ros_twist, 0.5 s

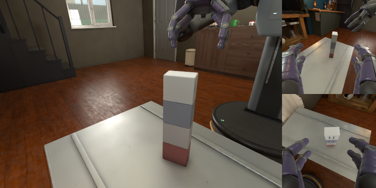R 683 -102 811, 57 26 -78, 42 -91 0, 120, tips 22 -70 176, 22 70 176, -22 70 176, -22 -70 176. L 671 237 791, 46 -84 -29, -86 -50 6, 151, tips 22 88 176, 22 -88 176, -22 -88 176, -22 88 176. Camera 1101 168 846, -54 -74 -40, -79 61 -5

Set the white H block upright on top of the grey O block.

right_twist: {linear: {x: -0.027, y: -0.006, z: 0.014}, angular: {x: 0.00, y: 0.00, z: 0.00}}
right_gripper: {position: 0.126}
right_thumb: {thumb_x: 0.000, thumb_y: 0.000, thumb_z: 0.000}
right_index: {index_x: 0.000, index_y: 0.000, index_z: 0.000}
right_middle: {middle_x: 0.000, middle_y: 0.000, middle_z: 0.000}
right_ring: {ring_x: 0.000, ring_y: 0.000, ring_z: 0.000}
left_twist: {linear: {x: 0.000, y: 0.000, z: 0.000}, angular: {x: 0.00, y: 0.00, z: 0.00}}
left_gripper: {position: 0.151}
left_thumb: {thumb_x: 0.000, thumb_y: 0.000, thumb_z: 0.000}
left_index: {index_x: 0.000, index_y: 0.000, index_z: 0.000}
left_middle: {middle_x: 0.000, middle_y: 0.000, middle_z: 0.000}
left_ring: {ring_x: 0.000, ring_y: 0.000, ring_z: 0.000}
